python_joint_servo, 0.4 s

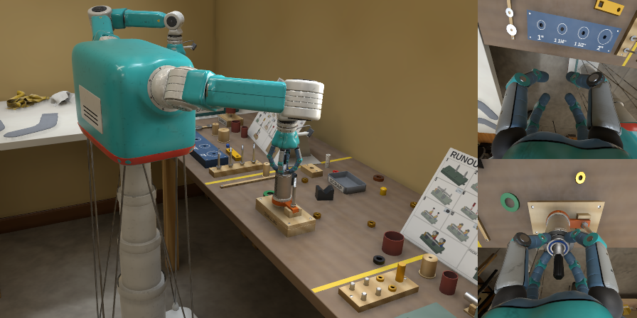R joints 67 77 -78 125 -96 74 25, 362 -310 170, 0 0 -100, -79 -61 0, 33, tips 0 -22 123, 23 0 122, 0 25 122, -23 0 123. L joints 70 97 -58 122 -74 90 0, 351 396 324, 0 0 -100, 73 -68 0, 40, tips 0 27 123, 27 0 123, 0 -26 123, -27 0 123. Torso joints 542. Base. Camera -548 -1395 771, 52 76 -38, 83 -55 3
right.servo_j([1.170, 1.348, -1.364, 2.178, -1.679, 1.292, 0.433])
right.gripper.move(0.033)
right.move_thumb(0.000, -0.022, 0.123)
right.move_index(0.023, 0.000, 0.122)
right.move_middle(0.000, 0.025, 0.122)
right.move_ring(-0.023, 0.000, 0.123)
left.servo_j([1.217, 1.696, -1.014, 2.132, -1.294, 1.568, -0.002])
left.gripper.move(0.040)
left.move_thumb(0.000, 0.027, 0.123)
left.move_index(0.027, 0.000, 0.123)
left.move_middle(0.000, -0.026, 0.123)
left.move_ring(-0.027, 0.000, 0.123)
torso.move(0.542)
base.move(0.000, 0.000, 0.000)

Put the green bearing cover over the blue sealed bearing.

right.servo_j([1.285, 1.397, -1.333, 2.197, -1.546, 1.361, 0.413])
right.gripper.move(0.061)
right.move_thumb(0.000, -0.037, 0.124)
right.move_index(0.037, 0.000, 0.123)
right.move_middle(0.000, 0.038, 0.123)
right.move_ring(-0.037, 0.000, 0.124)
left.servo_j([1.217, 1.696, -1.014, 2.131, -1.293, 1.568, -0.003])
left.move_index(0.026, 0.000, 0.123)
left.move_ring(-0.028, 0.000, 0.123)
